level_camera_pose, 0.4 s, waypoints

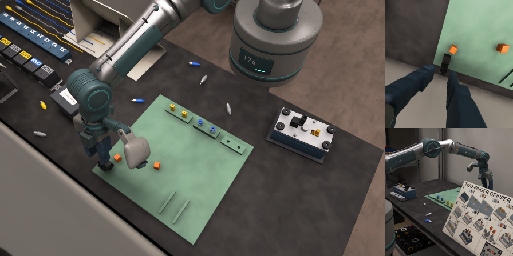R -264 710 299, -13 96 -24, 86 -1 -51, 31. Base. Camera 810, -1 87 49, 100 1 0
R434678325487596476586499449031 B500500500

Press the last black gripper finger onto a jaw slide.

R434683325487596476587499450031 B501500500
